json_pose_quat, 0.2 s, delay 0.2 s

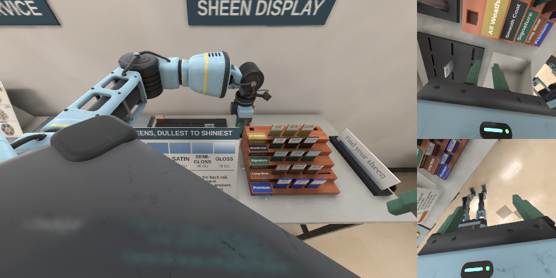R 317 -235 344, 0 1 -100, 1 -100 -1, 110. L 513 176 195, 0 0 -100, -83 -56 -1, 28. Base. Head 33 47. Camera 84 44 588, 57 38 -73, 55 -83 0
{"right": {"position": [0.317, -0.235, 0.344], "rotation": [0.003, -1.000, -0.004, 0.000], "gripper": 0.110}, "left": {"position": [0.513, 0.176, 0.195], "rotation": [0.002, -0.884, 0.467, -0.002], "gripper": 0.028}, "base": [0.000, 0.000, 0.000], "head": [0.584, 0.823]}

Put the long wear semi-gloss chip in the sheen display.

{"right": {"rotation": [0.002, -1.000, -0.004, 0.000]}, "left": {"position": [0.502, 0.296, 0.181], "rotation": [0.004, -0.882, 0.471, 0.002], "gripper": 0.031}}
